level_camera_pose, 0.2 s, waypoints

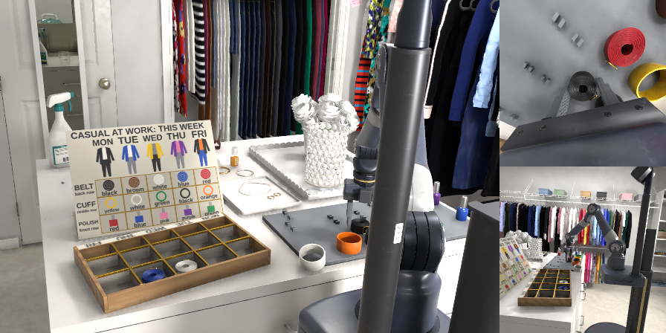R 332 644 1331, 0 100 -1, 99 0 -13, 53. Base. Camera 1592, 1 34 94, 100 -3 0
R583661583500600499599500487053 B500500500

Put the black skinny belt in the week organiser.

R583657583500600499599500487044
